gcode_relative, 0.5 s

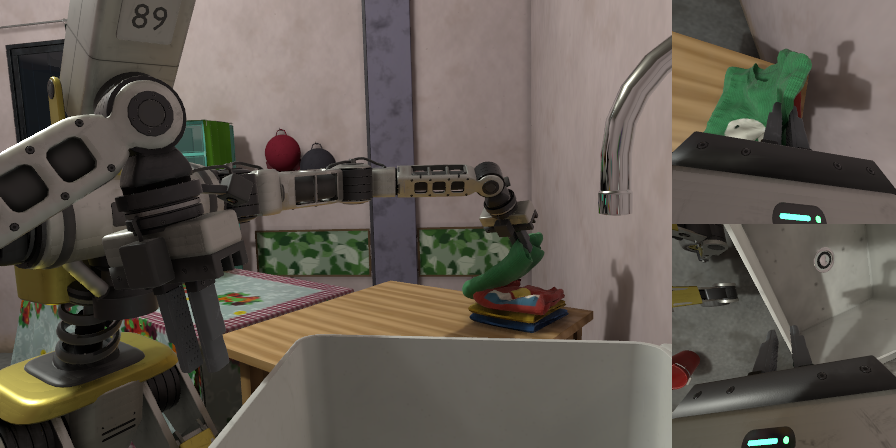R 391 -169 233, 12 12 -99, 98 17 14, 18. L 410 788 174, 20 59 -79, 98 -16 13, 8. Base. Camera 752 -482 400, -56 82 -12, 83 56 -5

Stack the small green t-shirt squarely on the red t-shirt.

T2 G91 G1 X6.1 Y-0.4 Z-15.7 A-0.6 B-2.3 C0.1 S4.2
